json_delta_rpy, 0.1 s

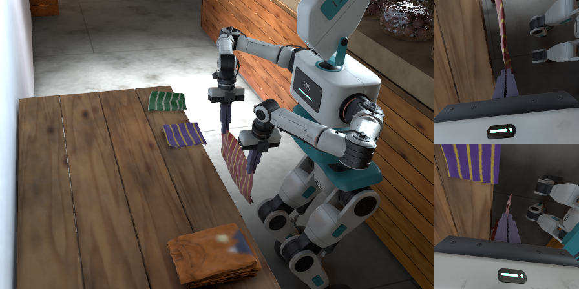R 408 -100 896, 4 21 -98, -100 1 -3, 2. L 410 166 896, 3 -21 -98, -100 1 -3, 2. Base. Camera 1015 1431 1864, -30 -79 -53, -95 32 6

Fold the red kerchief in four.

{"right": {"position": {"x": 6.6, "y": -0.2, "z": -5.0}, "rotation": {"roll": 0.2, "pitch": 0.8, "yaw": 0.0}, "grip": 0.00}, "left": {"position": {"x": 6.3, "y": 0.0, "z": -5.0}, "rotation": {"roll": 0.1, "pitch": 0.5, "yaw": 0.0}, "grip": 0.00}}
